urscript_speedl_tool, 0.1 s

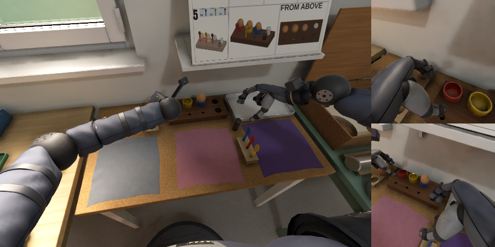R 213 417 389, -47 88 -6, -26 -7 96, 66, tips 15 6 124, 24 87 125, 6 87 125, -10 40 66, -21 39 60. L -79 514 515, 25 82 51, 82 10 -56, 63, tips 15 -8 124, 24 -86 126, 6 -86 125, -10 -40 66, -21 -39 60. Base. Head -10 52. Camera 610, 0 79 62, 100 0 0

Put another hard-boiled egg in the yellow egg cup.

speedl(in_tool([0.000, 0.000, 0.000, 0.00, 0.00, 0.00]), a=5) # right
rq_move(82) # right
set_thumb([0.000, 0.000, 0.000]) # right
set_index([0.000, 0.000, 0.000]) # right
set_middle([0.000, 0.000, 0.000]) # right
set_ring([0.000, 0.000, 0.000]) # right
set_little([0.000, 0.000, 0.000]) # right
speedl(in_tool([-0.101, -0.106, -0.043, 0.20, -0.03, -0.31]), a=5) # left
rq_move(87) # left
set_thumb([0.000, 0.000, 0.000]) # left
set_index([0.000, 0.000, 0.000]) # left
set_middle([0.000, 0.000, 0.000]) # left
set_ring([0.000, 0.000, 0.000]) # left
set_little([0.000, 0.000, 0.000]) # left
set_base([0.000, 0.000, 0.00])
set_head([0.00, 0.00])
